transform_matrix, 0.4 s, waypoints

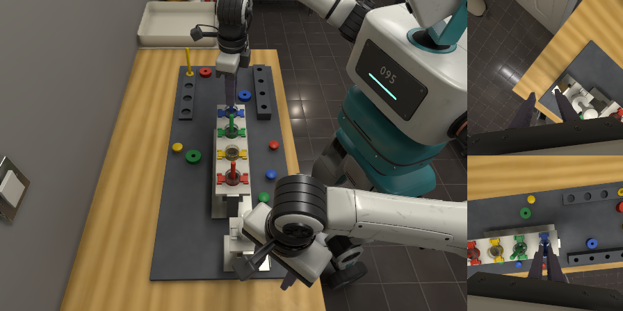R 452 -206 196, 0 0 -100, -57 -82 0, 10. L 548 268 195, 0 0 -100, 47 -88 0, 50. Base. Camera 691 401 777, -23 -57 -79, -93 36 2
right matrix: 0.819 -0.574 -0.002 0.452 -0.574 -0.819 0.002 -0.206 -0.003 0.000 -1.000 0.196; gripper: 0.010
left matrix: 0.883 0.470 -0.003 0.548 0.470 -0.883 -0.001 0.268 -0.003 -0.001 -1.000 0.195; gripper: 0.050
base: 0.000 0.000 0.000

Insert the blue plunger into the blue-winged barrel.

right matrix: 0.819 -0.574 -0.001 0.452 -0.574 -0.819 0.002 -0.205 -0.002 -0.001 -1.000 0.198; gripper: 0.024
